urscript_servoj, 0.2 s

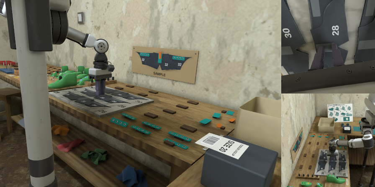R joints -80 102 107 124 89 69 48, 609 142 29, 0 0 -100, -100 0 0, 20. Torso joints 634. Base. Camera -103 -539 280, 82 52 -24, 54 -84 6
servoj([-1.3918, 1.7853, 1.8685, 2.1644, 1.5504, 1.2089, 0.8392])
rq_move(209)
set_torso([0.634])
set_base([0.000, 0.000, 0.0000])

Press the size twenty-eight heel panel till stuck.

servoj([-1.4092, 1.8204, 1.8135, 2.1739, 1.4922, 1.2335, 0.8557])
set_base([0.000, 0.000, 0.0001])
